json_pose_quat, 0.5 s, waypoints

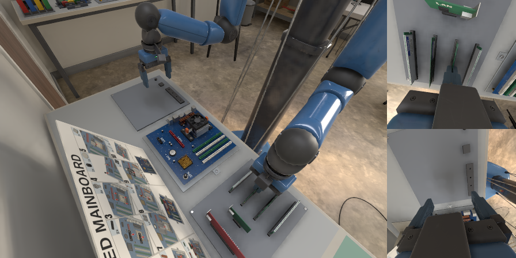R 411 -279 126, 0 0 -100, -100 0 0, 94. L 390 256 42, 0 0 -100, 1 -100 0, 2. Base. Camera 675 271 556, -40 -47 -78, -78 62 3
{"right": {"position": [0.411, -0.279, 0.126], "rotation": [0.002, -0.706, 0.708, -0.001], "gripper": 0.094}, "left": {"position": [0.390, 0.256, 0.042], "rotation": [0.002, -1.000, -0.004, 0.000], "gripper": 0.002}, "base": [0.000, 0.000, 0.000]}

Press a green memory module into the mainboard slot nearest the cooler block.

{"right": {"position": [0.411, -0.278, 0.126]}, "left": {"position": [0.392, 0.185, 0.083], "rotation": [-0.001, -1.000, -0.004, -0.006], "gripper": 0.000}}
